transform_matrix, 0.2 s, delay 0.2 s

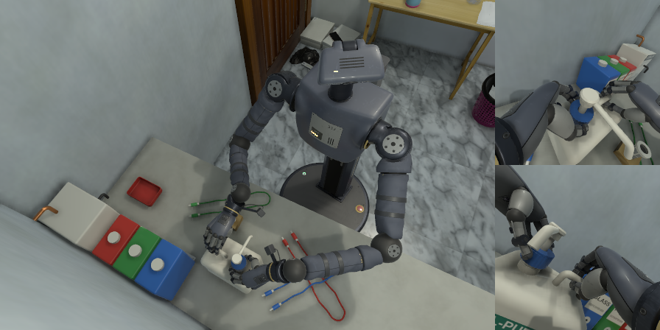R 664 -76 967, 67 11 -73, 72 13 68, 10, tips 14 32 124, 20 57 125, 3 57 125, -13 57 121, -28 54 109. L 652 21 970, -11 -76 -64, -99 15 0, 47, tips 14 -16 124, 23 -78 125, 6 -78 125, -10 -40 61, -21 -40 55. Base. Camera 750 312 2147, -31 -39 -87, -63 76 -11
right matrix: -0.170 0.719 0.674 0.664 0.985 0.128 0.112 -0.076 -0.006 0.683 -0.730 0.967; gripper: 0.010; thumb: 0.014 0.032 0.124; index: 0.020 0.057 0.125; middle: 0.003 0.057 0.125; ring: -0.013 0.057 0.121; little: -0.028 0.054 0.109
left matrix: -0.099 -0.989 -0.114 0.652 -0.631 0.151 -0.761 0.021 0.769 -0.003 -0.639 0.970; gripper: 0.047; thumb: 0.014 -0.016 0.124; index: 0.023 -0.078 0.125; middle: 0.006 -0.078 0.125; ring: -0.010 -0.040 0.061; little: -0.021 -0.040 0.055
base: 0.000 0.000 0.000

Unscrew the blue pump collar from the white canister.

right matrix: -0.169 0.718 0.675 0.664 0.986 0.126 0.113 -0.074 -0.003 0.684 -0.729 0.968; gripper: 0.000; thumb: 0.019 0.068 0.107; index: 0.020 0.041 0.119; middle: 0.005 0.043 0.118; ring: -0.012 0.053 0.120; little: -0.028 0.055 0.109
left matrix: 0.019 -1.000 0.023 0.651 -0.640 -0.030 -0.768 0.019 0.768 -0.001 -0.640 0.969; gripper: 0.032; thumb: 0.017 -0.042 0.118; index: 0.022 -0.066 0.123; middle: 0.005 -0.065 0.122; ring: -0.010 -0.041 0.057; little: -0.021 -0.040 0.052
